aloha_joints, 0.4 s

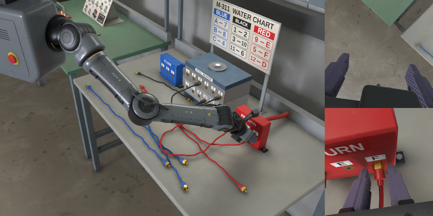R joints -22 52 40 56 -41 -8 -133, 320 -850 851, 60 -34 -73, -50 -87 -1, 29. L joints 143 -3 132 71 78 61 -144, 534 396 1315, 0 0 -100, 0 -100 0, 94. Torso joints 464. Base. Camera -763 -975 1771, 72 36 -59, 44 -90 -1
[2.491, -0.052, 2.308, 1.246, 1.357, 1.061, -2.516, 1.00, -0.386, 0.908, 0.704, 0.970, -0.713, -0.143, -2.324, 0.31, 0.464, 0.000, 0.000, 0.000]

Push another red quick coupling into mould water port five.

[2.491, -0.053, 2.308, 1.247, 1.357, 1.061, -2.517, 1.00, -0.495, 0.878, 0.803, 1.109, -0.751, -0.179, -2.273, 0.31, 0.464, 0.000, 0.000, 0.000]
